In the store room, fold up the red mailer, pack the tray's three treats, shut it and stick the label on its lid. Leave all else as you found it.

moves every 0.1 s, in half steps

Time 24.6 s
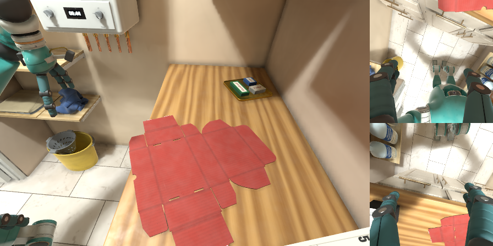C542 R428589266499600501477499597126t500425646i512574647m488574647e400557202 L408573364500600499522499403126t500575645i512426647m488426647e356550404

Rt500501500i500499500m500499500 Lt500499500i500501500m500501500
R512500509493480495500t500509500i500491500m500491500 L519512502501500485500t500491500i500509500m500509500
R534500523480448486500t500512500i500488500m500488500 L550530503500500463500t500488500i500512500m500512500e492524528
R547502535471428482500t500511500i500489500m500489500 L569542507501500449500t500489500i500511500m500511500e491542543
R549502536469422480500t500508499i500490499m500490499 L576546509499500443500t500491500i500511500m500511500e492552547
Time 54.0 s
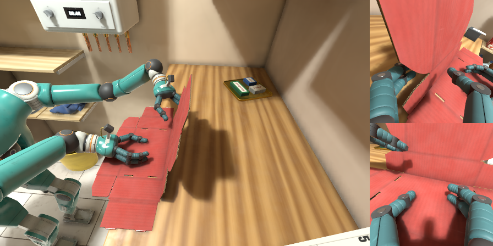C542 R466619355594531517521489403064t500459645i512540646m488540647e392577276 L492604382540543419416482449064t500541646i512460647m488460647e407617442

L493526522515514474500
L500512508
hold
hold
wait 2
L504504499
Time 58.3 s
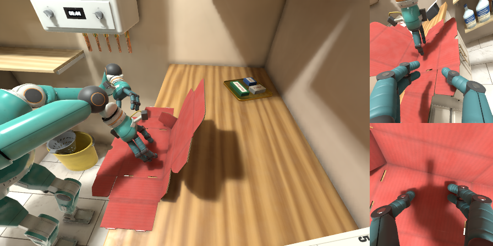C542 R473616352549587504521492403065t500458646i512540646m488540647e392570295 L445609392545534417429570490040t500528645i512471646m488471646e377641472

R512506497496504530500 L456510471510510463500
R506516499 L444516459513512456500
R502526498499502504500 L443528447516512451500
R501528496 L459548437512512454500
R502532498 L493554444509510465500
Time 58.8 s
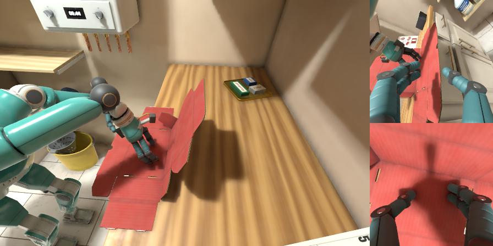C542 R474618352541591503520494402064t500459645i512540646m488540647e393574303 L433617379548525416462592506044t500531645i512470646m488470646e370651470

L536534467
L559500489500500502500
Rm500499500 L553468500496500517500
Rt500499501 L544448502493498532500
L543442500492498547500
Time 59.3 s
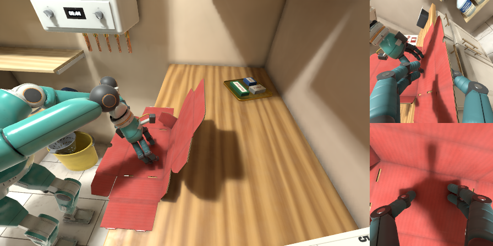C542 R474618352541591504520495402064t500460645i512540646m488541646e393574302 L445612377544529415450587504050t500537646i512470646m488470646e379648465

L555444500493496553500t500496500
L569456499495496550500t500491499
L578474499498496546500t500489499
Rt500498501m500498501 L580496498498496537500t500487499
L573512498498494529500t500487499
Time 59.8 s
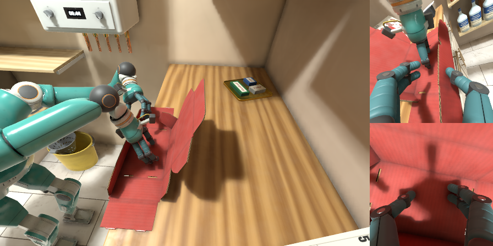C542 R474618352541591504520495402064t500459645i512540646m488540646e393574302 L461605377531542414420560500049t500536646i512470646m488470646e395631458

Rt500498502 L561522498499492523500t500486498
L547526500500492516500t500487498
L529520500500494508500
hold
L515514501
hold
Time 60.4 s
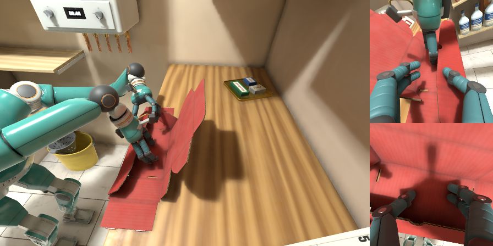C542 R474618352541591504520495402064t500459646i512540646m488540647e393574302 L467607377529544415414550497044t500532646i512470646m488470646e399629453

hold
Rt500498500m500499500 Lt500490498
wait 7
L500510502499492504500
L465502508495484522500t500489498
L435504521490478537500
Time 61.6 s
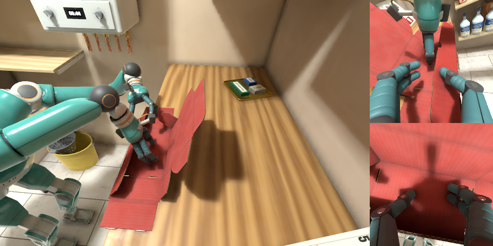C542 R474618352541591504520495402064t500459645i512540646m488539647e393574302 L462606378530545416409540489036t500523644i512470646m488470646e398629456

L428524545486474548500t500497499
Rt500499501m500500499 L444540552486476546500t500501500
L470528531492486527500t500505501
Lt500508501
Rm500501500 L502504500t500508501
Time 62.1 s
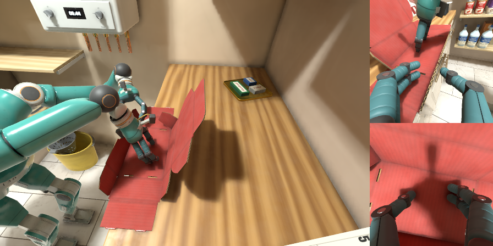C542 R474618352541591505520496402063t500459645i512540646m488539646e393574302 L452611385531545416405516474040t500527645i512470646m488470646e387634466

Rm500501501
Lt500503501
L503502503500500502500t500504500i500497500m500497500
L518504525498498509500t500512500i500489500m500489500
L534506552495496515500t500519500i500481500m500481500
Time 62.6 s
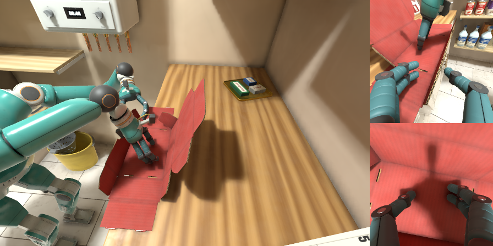C542 R474618352541591504520496402063t500459645i512540646m488539646e393574302 L455612391529545416404510472062t500540645i512462646m488462647e387633467

Rt500497501 L533510564494494518500t500517500i500483500m500483500
Rm500502501 L522512563494494520500
L537510537497496513500i500495500m500495500
L561506505
L572504475500500502500
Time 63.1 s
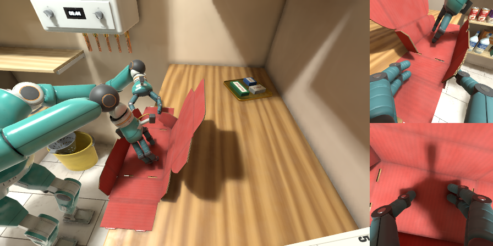C542 R474618352541591504520495402063t500459645i512540646m488539647e393574302 L466613397527545415405500470084t500552645i512451646m488450647e392630463

L569504460500502502500
L549504446500510500500
Rm500503501 L526506435500520500500t500499501
L506506427500526500500t500498501
Rt500496501 L497506425500528500500
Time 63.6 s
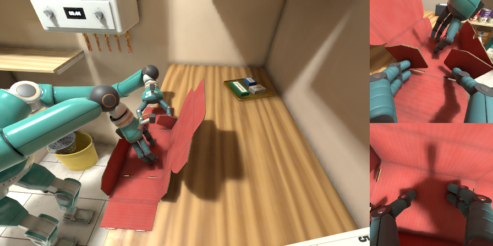C542 R474618352541591504520495402063t500460645i512540646m488539647e393574302 L472614383512545412401499486083t500550646i512450646m488450647e402626451

L495508433500524500500
L498508445502516498500
L501518469501508496500t500501500
Rm500504500 L503532487500504492500
L504542499502500489500
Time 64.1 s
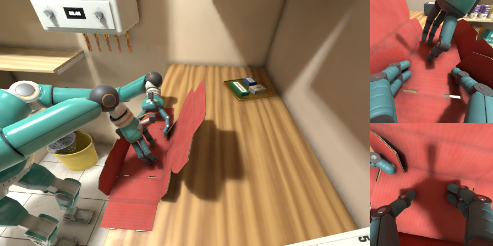C542 R474618352541591504520495402064t500459646i512540646m488540647e393574302 L471617373506544411400507497082t500550646i512450646m488451646e405627443

L502550500502500489500t500502499m500498500
Rm500503500 L504550501503500497500
L506548501
Lt500503500
Lt500504501
R503528497494498501500
R503510493495494489500m500501500 Lm500498501
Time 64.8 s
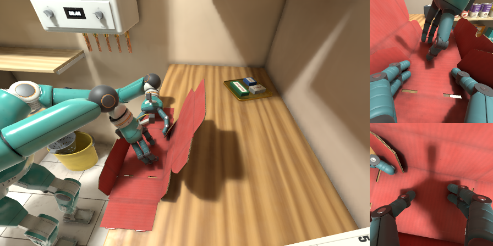C542 R474618352542591504519496402065t500459646i512540646m488541647e393574302 L471617373507542410400509497082t500549645i512450646m488451646e404629443

R501486487497490470500 Lt500505500
R499468476505480460500t500498500m500499500 Lt500505500
R496462456518464461500t500501499
R496472437524448468500t500503499m500498500 Lt500505500
R496482429526442471500e451538347
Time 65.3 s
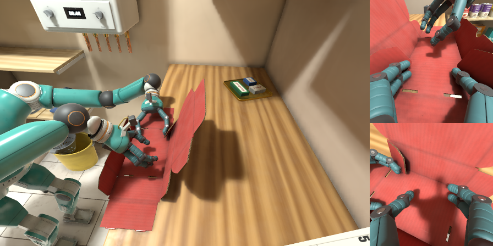C542 R473610343563573527542497409067t500457646i512540646m488541647e388571271 L471617373507542410400509497082t500550645i512450646m488451647e404629443

R495488425523442474500e450554370 Lt500506500m500496500
R494498417516446482500e462580398
R494508409512448489500e474604422
R494512403511448493500e482596449
R495512413509454494500 Lt500506500m500495501
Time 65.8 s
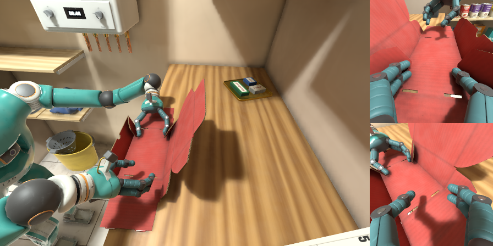C542 R470608321550556566579500439065t500459645i512540646m488540647e379592246 L471617373507542410400509497082t500550646i512450646m488451646e404629443

R500506453507472494500 Lt500507500
R503502487
Lm500494500
hold
hold
R506504501 Lt500508500m500493500
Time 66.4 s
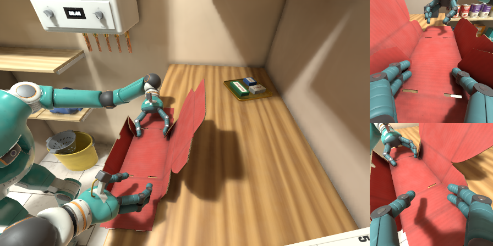C542 R469609315543553573586500449065t500459645i512540646m488540647e378596244 L471617373507542410401509496082t500550646i512450646m488452647e404629443

R509506502
R511508502
Lt500508499
Lm500492499
Lt500509499
hold
R510506498t500497500i500503500m500503500 Lm500491500
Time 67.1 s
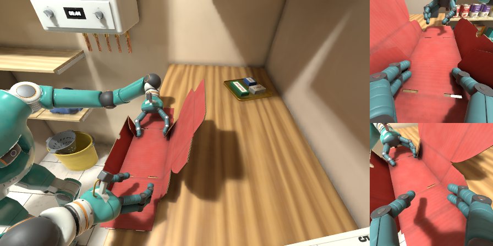C542 R470609315543553573586500449065t500459645i512540646m488540647e379597245 L471617373507542410400509497082t500550645i512450646m488451646e405629443

R539518481507496496500t500490500i500510500m500510500
R571530470515494493500
R576534499513492495500 Lt500510499m500491500
R557526544505488497500
R504516554500486500500i500503500
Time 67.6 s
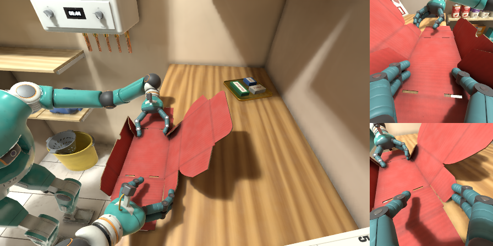C542 R483614315541545579589500455084t500449645i512549646m488552646e388603257 L471617373508542410400509496083t500550645i512450646m488448646e404629443

R452508544498482500500 Lt500511499
R429506551500476500500i500501500m500489502
R436506570500474502500m500480503 Lm500496500
R462508595501476504500m500472505
R485512604501480504500m500462507 Lt500502501i500502501m500501501
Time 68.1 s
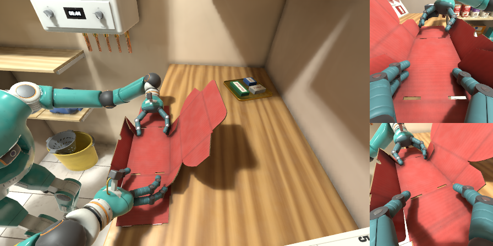C542 R471613325533545583593498464097t500449645i512550646m488577639e384604252 L471617374508543410400509496086t500551645i512450646m488446646e404629444

R492518565501484506500t500506501i500493501m500474509 L504548491t500495501i500505501m500504501
R494522510502490508500t500518499i500484500m500477506 Lt500491501i500507501m500508501
R496502446503502503500t500530496i500476498m500485501e481498471 Lt500489501i500506500m500509501
R491498434502504502500t500523496i500482498m500487500e475492463 Lt500490500m500508500
R483474432t500484500i500513500m500505498 Lt500493500i500500499m500507500
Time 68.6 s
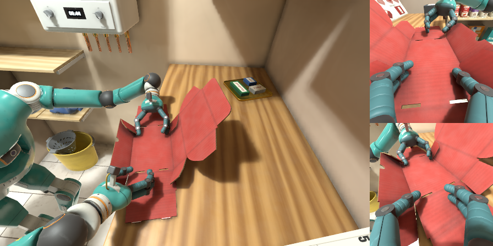C542 R468614325529545584594500467044t500474643i512530645m488539648e383604250 L471617374507543410400509497082t500551645i512457647m488446646e404629444

R468450431t500475502 Lt500495501i500497500
R443448447500504500500 Lt500496501i500496500m500507501
R424474470500506500500 Lt500497501i500496500m500506501
R443526482500506502500m500502500 Lm500505501
R484572485500506502500 Lt500498501i500498500
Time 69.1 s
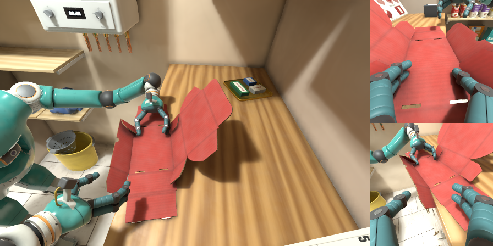C542 R453606313533545583593499463083t500449645i512549647m488549646e369601235 L471617374507543410400509497084t500551645i512453647m488446646e404629444

R531568493 Li500498500
R564530502
R578508517500498502500e564500555 Lt500499501m500504501
R575504530500496502500
R560500546500490500500
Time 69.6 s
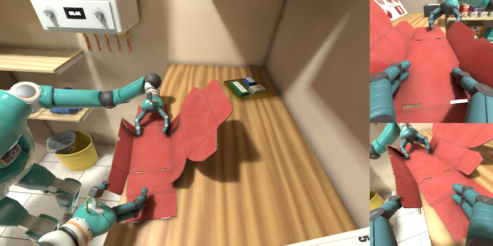C542 R464616315531546583594500465097t500436643i512550647m488550647e378605243 L471617374506543410400509497085t500551645i512452647m488446646e405629443

R550500567500484500500t500515503 Lt500499500
R539498579502480502500t500522505
R532496585503478503500t500527506
R508506490498504502500t500530506 L509508502500500502500 B500500500
R510508498500502502500t500531506
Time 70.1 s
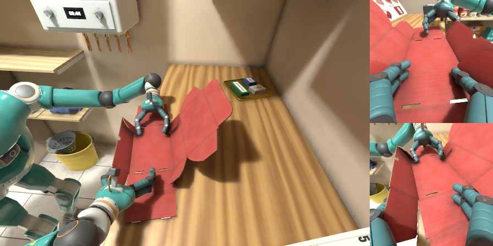C542 R466615325519544588598496481090t500443644i512550647m488550647e386607254 L471617375505542409400509498080t500547645i512452647m488447647e405629443

Rt500524503
R512508524498496502500
L503508495
R516510507t500512501
R513508493t500511501 Li500499500
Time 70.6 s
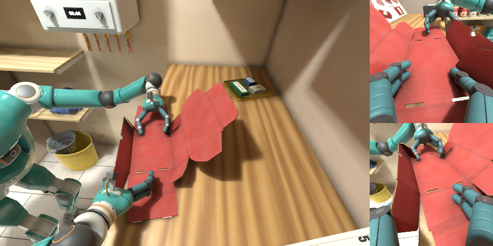C542 R465616325516544588599497484079t500454646i512550647m488550647e386607255 L471617375506543410400510498079t500546645i512452647m488449647e405628443

R507506476t500510501
R503504460t500509501
R498500447t500506500
R497488423t500504500
R502478411500504502500t500495499 Lt500503500
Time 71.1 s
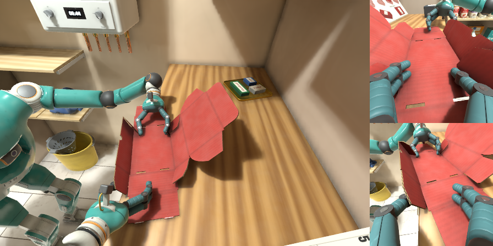C542 R465615314517545588598498482072t500460647i512550647m488550647e384606250 L472617374506542410400509497080t500548645i512451647m488451647e405629443

R532472433494530510500t500490499 L502508500500500502500
R561470472489556515500t500490499
R571478517487564515500t500493499
R570490548487562515500t500496499e509450521
R569498570489558513500t500497499
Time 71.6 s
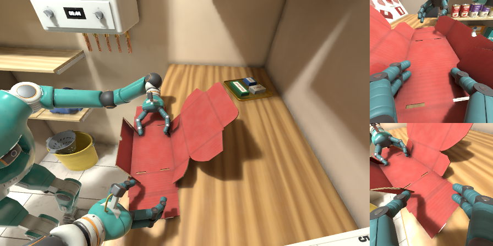C542 R479610310545556570582505443084t500449646i512550647m488550647e383596251 L472617374507542410400509497080t500548645i512451647m488451647e405629443

R568504575490554510500
R572520557494536508500t500499500
R575530532497518503500t500501500
R550528513
hold
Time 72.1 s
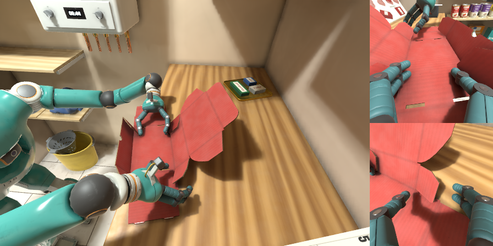C542 R496614322558562552563506423085t500448645i512550647m488550647e392592269 L472617374507542410400509497081t500549645i512451647m488451647e405629443

hold
R500504500500502500500
hold
hold
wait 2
R500500500
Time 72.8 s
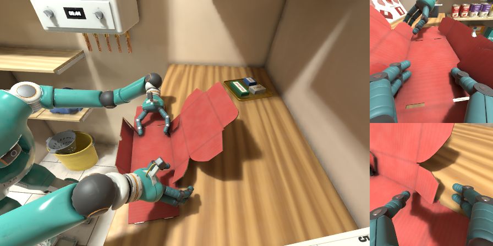C542 R497614322559562552562506422085t500448645i512550647m488550647e392592269 L472617374507542410400509497081t500549645i512451647m488451647e405629443

R498498498
R498498498
hold
hold
R496520499500496500500
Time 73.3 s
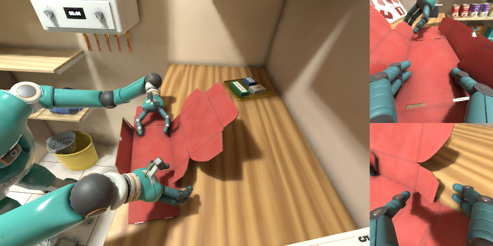C542 R496614322559562552563506422085t500448645i512550647m488550647e392592268 L472617374507542410400509497081t500549645i512451647m488451647e405629443

R491536496500494498500
R478528493502500498500
R466514493500508500500
R459514493501512504500
R458512495501514504500
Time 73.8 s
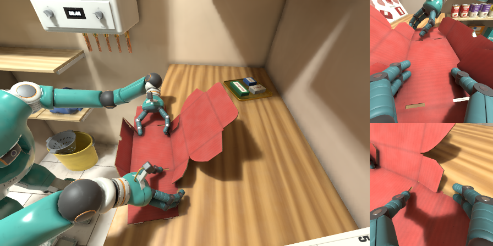C542 R489617321562560550560504420086t500448645i512550647m488552646e386591256 L471617374506542410400509498081t500549645i512451647m488451647e405629443

R454512496501518504500 L502508502
R449512499501522504500m500497500e467468462
R449512503503524505500m500496500e471466472
R458514505501522504500
R479524505487514497500m500496501
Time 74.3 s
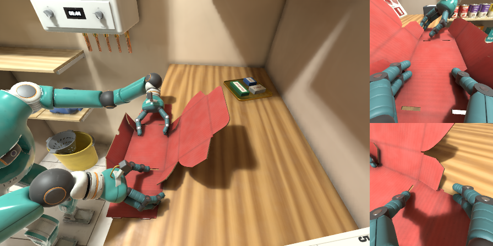C542 R477617321570560539546503411085t500449645i512550647m488552646e380585250 L471617374506542409400509498081t500550645i512451647m488453647e405629443

R499534504474506494500m500495501
R505530503479502497500
Rt500500501m500497501
Rm500501500
Rm500502500
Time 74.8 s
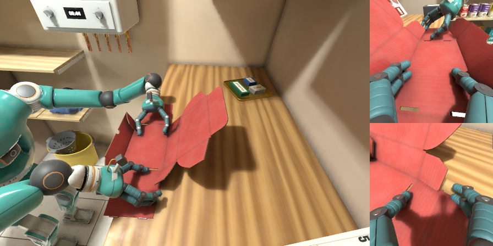C542 R477618322574560531545492411082t500450645i512550647m488547647e381583251 L471617374506542410400509498081t500550645i512451647m488452647e405629443

Rm500503499 L504504501
L505482503
Rt500498501 L504460507
L496462530501498496500
L489486550500496492500
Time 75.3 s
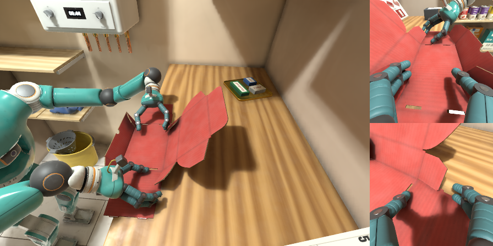C542 R477618321573560532545493411084t500449645i512550647m488550646e381583251 L471611376507543410401510497081t500549645i512451647m488451647e405625444

R506530499 L491512541501496494500
L495536524
Rt500505501 L500548510
R506524492t500508501 L501540506
R506496490t500509501 L503522497
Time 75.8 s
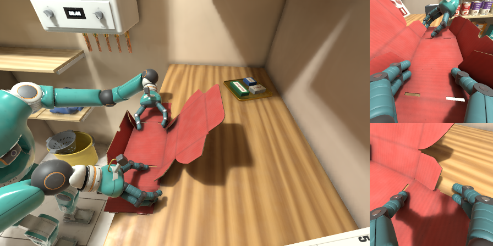C542 R477618322573560532545494411091t500442645i512550647m488550646e381583251 L469617382510542410401513495081t500549645i512451647m488451647e401631449

R506466488490498500500t500510501 L503512497
R503464487500480498500t500510501 L502512498502502500500
R498482484511460495500t500502500
R499498480515450493500t500498499
R501498479517448492500e497572478 Le498504500
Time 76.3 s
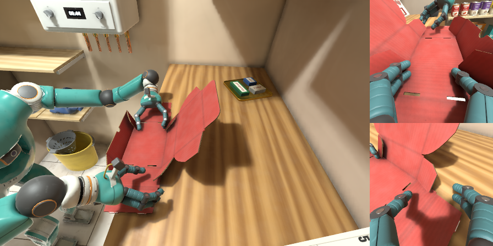C542 R477613319565557551564496423081t500452646i512550647m488550646e378587246 L469617382509542410401513496081t500549645i512451647m488450647e401631449

R502500481517448492500e513580495
R502502481519446494500
R500500490515460493500t500499500
R499500496507480496500
R500500500
